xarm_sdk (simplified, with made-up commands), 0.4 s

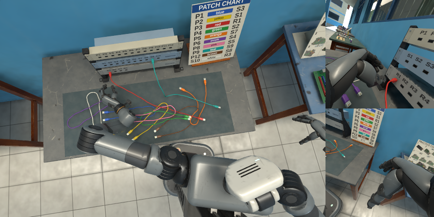R 309 -420 224, -7 29 -95, 98 18 -2, 96, tips 17 -13 122, 29 106 123, 6 107 125, -18 107 121. L 440 595 136, 90 25 -37, 15 -95 -27, 21, tips 17 -28 124, 25 -66 124, 6 -66 124, -13 -40 67. Base. Camera 126 240 1196, 21 3 -98, 12 -99 0
right.set_servo_cartesian([309.5, -419.7, 223.7, -178.9, -17.6, 100.0])
right.set_gripper_position(850)
right.move_thumb(16.9, -12.8, 121.9)
right.move_index(29.1, 106.1, 123.5)
right.move_middle(5.6, 107.1, 124.6)
right.move_ring(-18.0, 106.9, 121.0)
left.set_servo_cartesian([440.1, 594.9, 135.6, -143.7, -62.9, -24.2])
left.set_gripper_position(184)
left.move_thumb(16.7, -28.5, 123.8)
left.move_index(25.2, -66.0, 124.2)
left.move_middle(5.6, -65.6, 124.4)
left.move_ring(-13.1, -40.4, 66.5)
base.move(0.0, 0.0, 0.0)

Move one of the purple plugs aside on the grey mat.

right.set_servo_cartesian([309.5, -419.7, 223.7, -178.9, -17.6, 100.1])
right.move_thumb(16.8, -12.7, 121.9)
right.move_index(29.1, 105.9, 123.5)
right.move_middle(5.6, 107.0, 124.6)
right.move_ring(-18.0, 106.8, 121.1)
left.set_servo_cartesian([402.4, 616.0, 139.5, -148.1, -56.6, -39.9])
left.set_gripper_position(177)
left.move_thumb(16.8, -28.6, 123.8)
left.move_index(25.5, -64.7, 124.3)
left.move_middle(5.6, -65.5, 124.3)
left.move_ring(-13.2, -40.0, 66.1)
base.move(-0.1, 0.0, 0.0)
